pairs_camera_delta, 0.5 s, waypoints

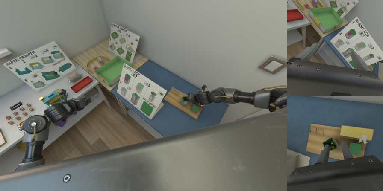R 378 22 861, 5 4 100, 97 24 -6, 37. L -348 7 699, 31 -36 88, 93 -8 -36, 110. Camera 1625, 0 -52 -85

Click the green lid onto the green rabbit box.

R: position x=+60 y=+39 z=+5 rotation rx=-28.6 ry=-0.6 rz=+20.0 grip=+24 | L: position x=+0 y=+0 z=+0
